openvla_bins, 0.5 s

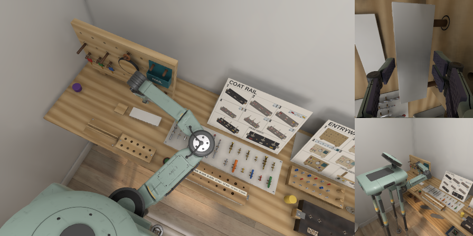R -145 -121 1100, 7 11 99, 41 -91 8, 66. Base. Camera 1100, 7 -40 -92

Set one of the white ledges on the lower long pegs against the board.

127 128 117 150 137 126 77 128 128 128
